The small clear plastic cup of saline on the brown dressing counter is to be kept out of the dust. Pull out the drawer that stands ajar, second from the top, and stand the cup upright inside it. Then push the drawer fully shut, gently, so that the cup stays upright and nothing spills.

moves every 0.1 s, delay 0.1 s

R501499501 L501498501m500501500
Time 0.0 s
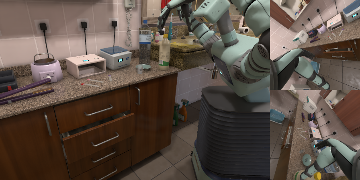C524 R550507502500600500400500509081t513490603i518589604m503590605e585497565 L534512400500600500600500491081t513510603i518411604m503410605e583514345

L500503502500501501500t500494501i500506501m500506500
L497510503500501502500t500489501i500511501m500512500
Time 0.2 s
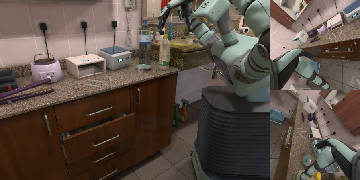C524 R550507502500600500400500509081t513490603i518589604m503590605e585497565 L534513401499600500600501490081t513509604i518413605m503412605e583514345

L492519505499502503500t500488501i500512501m500512500
L488528507499503505500t500488500i500511500m500512500
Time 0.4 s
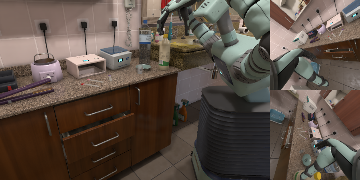C524 R550507502500600500400500509081t513490603i518589604m503590605e585497565 L532517402497600499599503489066t513500605i518422606m503421605e583516344

R501498500 L485536509499504506500t500489500i500511500m500512500
L483542511499505507500t500488500i500510500m500512500
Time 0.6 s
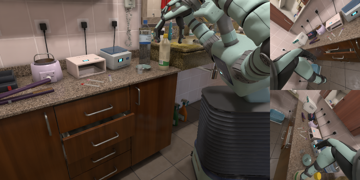C524 R550507502500600500400500509081t513490603i518589604m503590605e585497565 L528526403493600498599507486053t513494605i518428606m504428605e584519342

L482545512499505508500t500496500i500501500m500501500
L482545511500505508500t501487498i500507499m500503499
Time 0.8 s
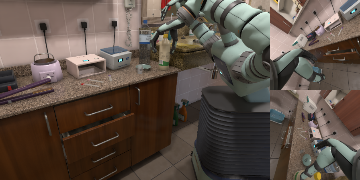C524 R550507502500600500400500509081t513490603i518589604m503590605e585497565 L523536406487599498598512482043t513488605i518433606m504433605e585522341

L482545511500506508500t500497500i500504500m500503500
L482546511499506508500t500495499i500505499
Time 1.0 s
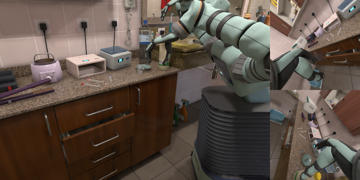C524 R550507502500600500400500509081t513490603i518589604m503590605e585497565 L519546408481598498596518478035t513483604i518436605m504434605e585524340

L482546511499505508500t501487497i500510498m500508499
L481546511500505508500t500502500i500499500m500501500
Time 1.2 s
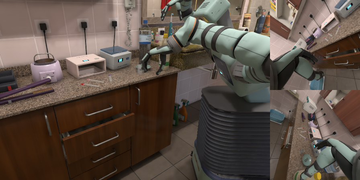C524 R550507502500600500400500509081t513490603i518589604m503590605e585497565 L514557411475597498594523474028t513480603i518440604m504437605e583526340

L481546511500505508500i500497501
L482547511499505508500e480511506
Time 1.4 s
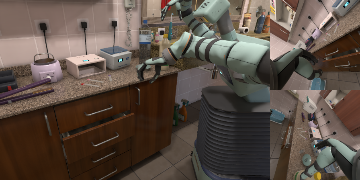C524 R550507502500600500400500509081t513490603i518589604m503590605e585497565 L509570414468595499590530469033t513483604i518437605m504437605e580529340

L482546510499505509500e478515507
L481546510500506509500
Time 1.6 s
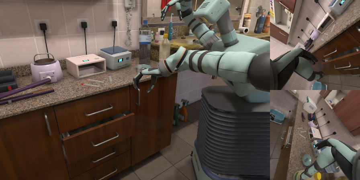C524 R550507502500600500400500509081t513490603i518589604m503590605e585497565 L506578415464593499588534466035t513484604i518437605m504437605e576531342

L481547510500505509500
L481546510499505509500
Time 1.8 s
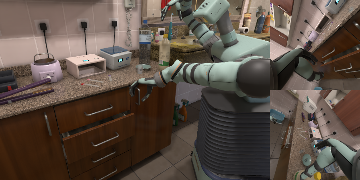C524 R550507502500600500400500509081t513490603i518589604m503590605e585497565 L500591418456590501583541462036t513485604i518437605m504437605e571537343

L481547511499505509500
L482547510500505509500
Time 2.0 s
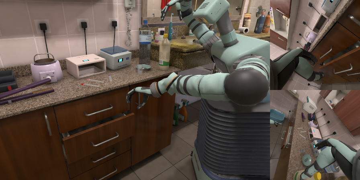C524 R550507502500600500400500509081t513490603i518589604m503590605e585497565 L496602421451587503578545458036t513485604i518437605m504437605e566544346

L482547510500505509500e481539515
L481547510499504510500e483540517
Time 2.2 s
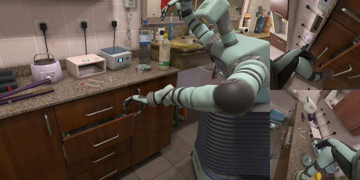C524 R550507502500600500400500509081t513490603i518589604m503590605e586497565 L492610422447585504575549455036t513485604i518437605m504437605e562552348

L481547510499504510500e486544518
L482548510500504510500e490547520
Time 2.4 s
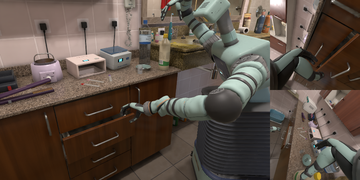C524 R550507502500600500400500509081t513490603i518589604m503590605e586497565 L488620425441581505569554452036t513485604i518437605m504437605e559562352

L482548510500504510500e492547523
L482546510499504511500e494546526
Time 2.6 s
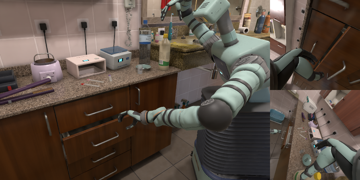C524 R550507502500600500400500509081t513490603i518589604m503590605e586497565 L484631427435576507564559450036t513485604i518437605m504437605e558571356

L482542509499503509500e495542528
L481534508499502506500e496534529
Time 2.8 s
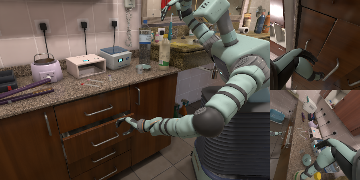C524 R550507502500600500400500509081t513490603i518589604m503590605e586497565 L479643429430571509557563447036t513485604i518437605m504437605e557581362

L483524506500501504500e495524526
L487514503500500502500
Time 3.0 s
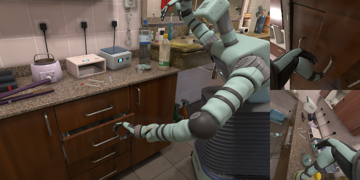C524 R550507502500600500400500509081t513490603i518589604m503590605e586497565 L475648431429569510555564447036t513485604i518437605m504437605e556586367

L492506502
hold
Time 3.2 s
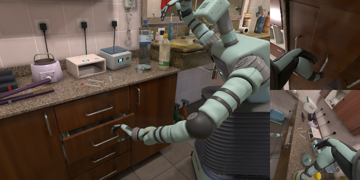C524 R550507502500600500400500509081t513490603i518589604m503590605e586497565 L474649431428569509555564447036t513485604i518437605m504437605e556587369

hold
hold
hold
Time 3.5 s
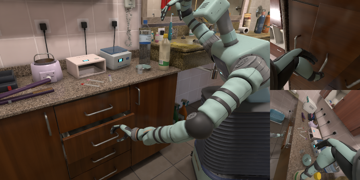C524 R550507502500600500400500509081t513490603i518589604m503590605e586497565 L473649431428569509555564447036t513485604i518437605m504437605e556587370

hold
L500496500
hold
L501497500
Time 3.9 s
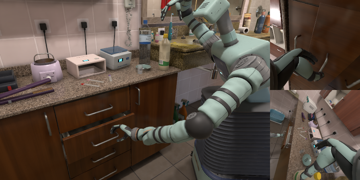C524 R550507502500600500400500509081t513490603i518589604m503590605e586497565 L473648431428569509555564447036t513485604i518437605m504437605e555587370

hold
hold
L498502501t500495500i500505500m500505500
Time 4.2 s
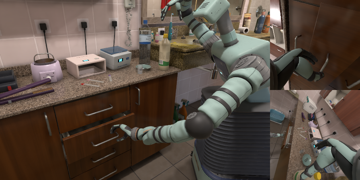C524 R550507502500600500400500509081t513490603i518589604m503590605e586497565 L473648431428569509555564447036t513485604i518437605m504437605e556587369

L494505502
L493507503i500506500m500505500
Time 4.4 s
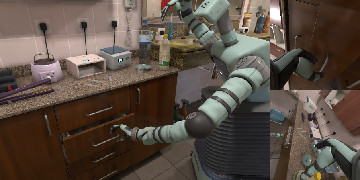C524 R550507502500600500400500509081t513490603i518589604m503590605e586497565 L472650431428569509555564447031t513483604i518439606m504439605e555588371

L493507503t500496500i500506500m500505500
L494506502i500506500m500505500
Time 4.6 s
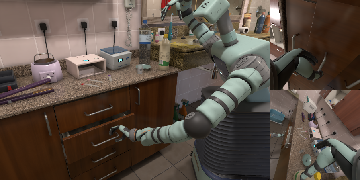C524 R550507502500600500400500509081t513490603i518589604m503590605e586497565 L471652432428569509555564447025t513480604i518443606m504442605e555590374

L495504502t500497500i500506500m500505500
L497502501t500497500i500506500m500505500
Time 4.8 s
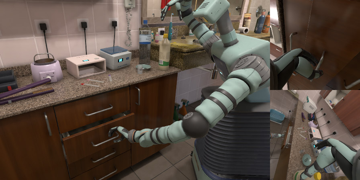C524 R550507502500600500400500509081t513490603i518589604m503590605e586497565 L469653432428569509555564447020t513479604i518446606m504445605e554591376

Lt499496500i500506500m500505500
Li500506500m500505500
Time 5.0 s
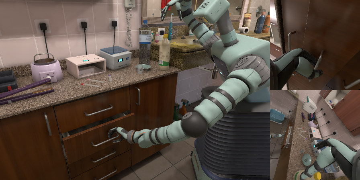C524 R550507502500600500400500509081t513490603i518589604m503590605e586497565 L468654432428569509555564447015t513477604i518450606m504448605e554591377

Lt500496500i500506500m500505500
Lt500496500i500506499m500500499
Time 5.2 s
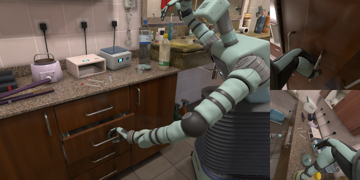C524 R550507502500600500400500509081t513490603i518589604m503590605e586497565 L468654432428569509555564447009t513474604i518454606m504450606e554591377

Lt500496500i500504499m500499499
L501498500t500496500
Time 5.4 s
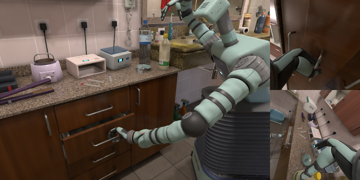C524 R550507502500600500400500509081t513490603i518589604m503590605e586497565 L468654433428569509555564447006t513472604i518457606m504450605e554591377

L502498499t500496500i500501500
L505497495t500496500
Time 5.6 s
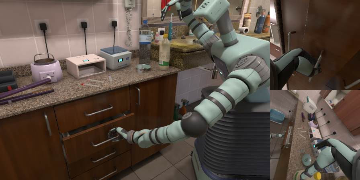C524 R550507502500600500400500509081t513490603i518589604m503590605e586497565 L468654432428569509555564447004t513470604i518456606m504449605e554591376

L508498489t500496500
L513498482t500499500i499505499
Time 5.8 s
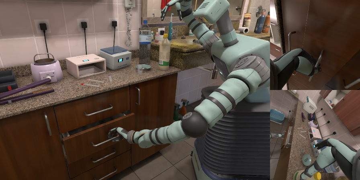C524 R550507502500600500400500509081t513490603i518589604m503590605e586497565 L469654431428569509555564447005t513468605i518454607m504448606e555591374

L518498476t501490496i498512495m500505498
L521498470t502481491i498519491m500509496e511493476
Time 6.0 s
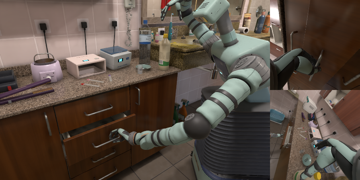C524 R550507502500600500400500509081t513490603i518589604m503590605e586497565 L472654427428569509555564447004t513468605i518454606m504448606e558590369

L524498466t503473486i498522489m500510495e513492474
L526498464i499519491m500507497e516492474
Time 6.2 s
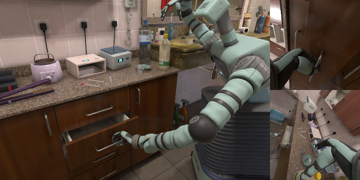C524 R550507502500600500400500509081t513490603i518589604m503590605e586497565 L477654420428569509555564447000t513467604i517458605m503451604e561588363

L526497464m501507497e517491475
L526497464e516491477
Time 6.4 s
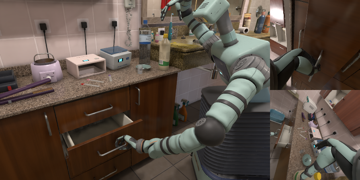C524 R550507502500600500400500509081t513490603i518589604m503590605e586497565 L484654410428569509555564447000t513467604i517458605m503451604e565585357

L526498464e516490479
L525498465e516490481
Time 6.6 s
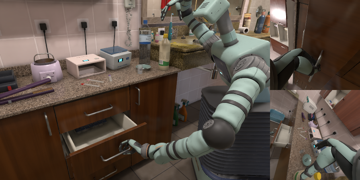C524 R550507502500600500400500509081t513490603i518589604m503590605e586497565 L489654403428569509555564447000t513467604i517458605m504451604e568583352

L524498467e515491484
L521498472e513492487
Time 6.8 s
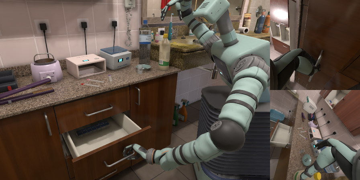C524 R550507502500600500400500509081t513490603i518589604m503590605e586497565 L494654395428569509555564447000t513467604i517458605m504451604e572580348

L517497478e510494490
L512497485e506497494
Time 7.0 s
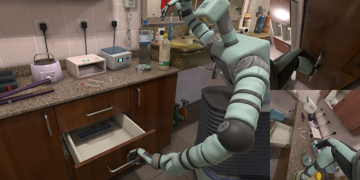C524 R550507502500600500400500509081t513490603i518589604m503590605e586497565 L497654391428569509555564447000t512467604i517458605m504451604e574579345

L508498490e503499497
L505497495
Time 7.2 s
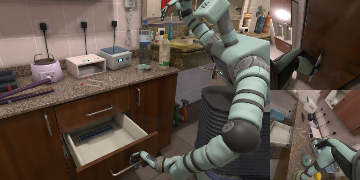C524 R550507502500600500400500509081t513490603i518589604m503590605e586497565 L499654388428569509555564447000t512467604i517458605m504451604e575578344

hold
hold
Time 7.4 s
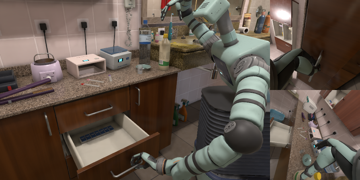C524 R550507502500600500400500509081t513490603i518589604m503590605e586497565 L500654387428569509555564447000t512467604i517458605m504451604e576578344

hold
Lt503480491i499514494m500505498
Lt501493497i500505498m500502499
Lt500501500i501500500m500499500
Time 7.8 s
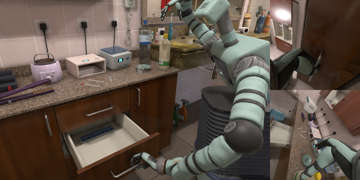C524 R550507502500600500400500509081t513490603i518589604m503590605e586497565 L500654387428569509555564447001t512468604i517458606m504451604e576578344

L501498500i500499500m500498500
Lt500500499i500498500m500498500
Lt500501499i500495501m500497500
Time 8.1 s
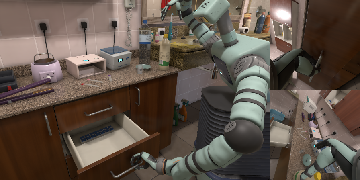C524 R550507502500600500400500509081t513490603i518589604m503590605e585497565 L500654387428569509555564447004t512470604i517457606m504450604e576577344

Lt500504500i500493500m500494500
Lt500509500i500484498m500492500
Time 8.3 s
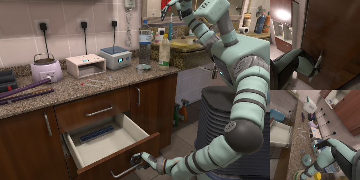C524 R550507502500600500400500509081t513490603i518589604m503590605e585497565 L500654387429569509555564447008t512471604i518454607m504447604e576578344

Lt500507501i500487498m500495501
Lt500504500i500492499m500499501
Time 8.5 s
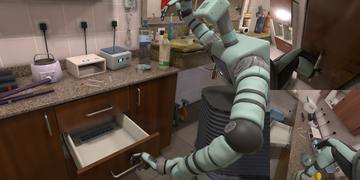C524 R550507502500600500400500509081t513490603i518589604m503590605e585497565 L500654387428569509555564447022t512478604i518443605m504442605e576578344

L502497500i500499501
L506493499
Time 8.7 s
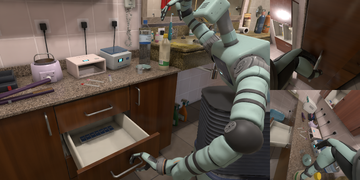C524 R550507502500600500400500509081t513490603i518589604m503590605e585497565 L500654387428569509555564447022t512478604i517442605m504443605e576577344

L511487498500499501500
L517481497
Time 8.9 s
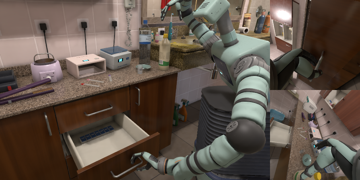C524 R550507502500600500400500509081t513490603i518589604m503590605e585497565 L502652387428569509555565447022t512478604i517443606m504443605e577575342

L523476499500499500500
L525468505499498499500
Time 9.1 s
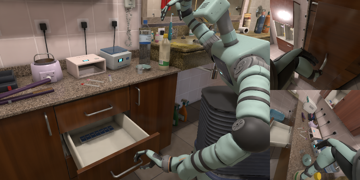C524 R550507502500600500400500509081t513490603i518589604m503590605e585497565 L507647386428569508556565448022t512478604i517443606m504443605e580571339

L524461513499497498500
L519459522498496498500e503473494
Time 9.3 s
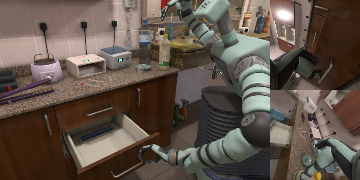C524 R550507502500600500400500509081t513490603i518589604m503590605e585497565 L512639389429570505558563449022t512478604i517444606m504443605e583564336

L514460530498496498500
R501499501 L509464536498497498500
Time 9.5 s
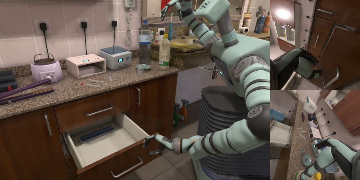C524 R550507502500600500400500509081t513490603i518589604m503590605e585497565 L515630395430572502561561450022t512478604i517444606m504443605e583559336

L505468540498498497500
L501470542499499497500
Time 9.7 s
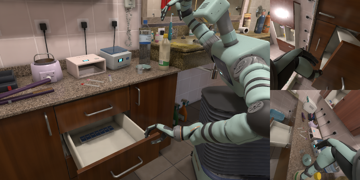C524 R550507502500600500400500509081t513490603i518589604m503590605e585497565 L517622406432574499564558450022t512478604i517444606m504443605e581558337

L500471544499499497500e477508513
L499472545498499496500e472510517
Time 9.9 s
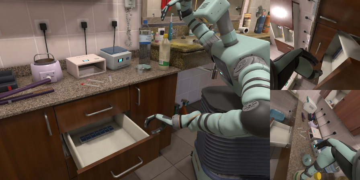C524 R550507502500600500400500509081t513490603i518589604m503590605e585497565 L517617413434575498566557450022t512478604i517444606m504443605e576560339

L497473545498500496500e470512521
L497473544498501495500e468511525
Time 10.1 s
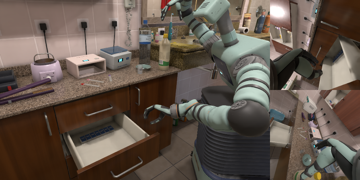C524 R550507502500600500400500509081t513490603i518589604m503590605e585497565 L516612423436577496567554449022t512478604i517444606m504443605e570562344

L497472544499501495500e466508528
L498472544499501494500e466505532
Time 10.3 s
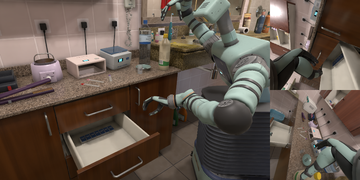C524 R550507502500600500400500509081t513490603i518589604m503590605e585497565 L515606433439579496569550448022t512478604i517444606m504443605e562564350

L498471543498502493500e467500534
L498469542499503493500e469494536
